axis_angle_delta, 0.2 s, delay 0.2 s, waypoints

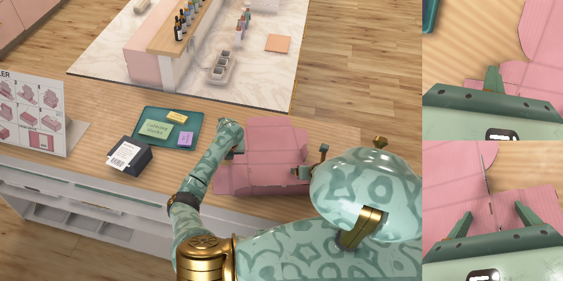R 539 -123 18, 63 0 -78, 0 -100 0, 94. L 609 165 20, 26 0 -97, 0 -100 0, 0. Base. Camera -141 220 1007, 64 1 -76, -1 -100 -2

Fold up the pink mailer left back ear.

right position: 0.1 -0.1 -1.2; rotation: -0.87 -0.36 -0.32 0.3; gripper: 9.5
left position: 0.1 -0.9 -0.9; rotation: -0.65 0.47 -0.60 0.5; gripper: 0.0
base: 0.0 0.0 0.0
